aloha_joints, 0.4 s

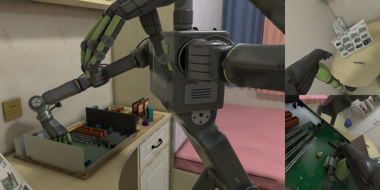R joints 61 34 -77 49 104 -94 -128, 465 -272 32, 0 -1 -100, -75 66 0, 20, tips 17 22 107, 17 70 108, 6 45 64, -10 42 58, -22 41 52. L joints 89 104 -41 120 104 -96 21, 284 429 473, 0 -2 -100, -100 0 0, 96, tips 15 12 123, 21 -106 124, 4 -106 125, -13 -107 122, -28 -104 102. Torso joints 458. Base. Camera 356 795 531, -23 -94 -25, -97 24 -1
[1.552, 1.817, -0.710, 2.096, 1.817, -1.668, 0.371, 1.00, 0.015, 0.012, 0.123, 0.021, -0.106, 0.124, 0.004, -0.106, 0.125, -0.013, -0.107, 0.122, -0.028, -0.104, 0.102, 1.057, 0.597, -1.339, 0.859, 1.811, -1.636, -2.228, 0.21, 0.017, 0.022, 0.107, 0.017, 0.070, 0.108, 0.006, 0.045, 0.064, -0.010, 0.042, 0.058, -0.022, 0.041, 0.052, 0.458, 0.000, 0.000, 0.000]

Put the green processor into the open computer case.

[1.552, 1.816, -0.710, 2.096, 1.817, -1.668, 0.371, 1.00, 0.015, 0.012, 0.123, 0.021, -0.106, 0.124, 0.004, -0.106, 0.125, -0.013, -0.107, 0.122, -0.028, -0.104, 0.102, 1.045, 0.591, -1.338, 0.847, 1.806, -1.625, -2.240, 0.05, 0.017, 0.025, 0.105, 0.018, 0.065, 0.106, 0.007, 0.045, 0.064, -0.010, 0.041, 0.058, -0.021, 0.041, 0.052, 0.458, 0.000, 0.000, 0.000]
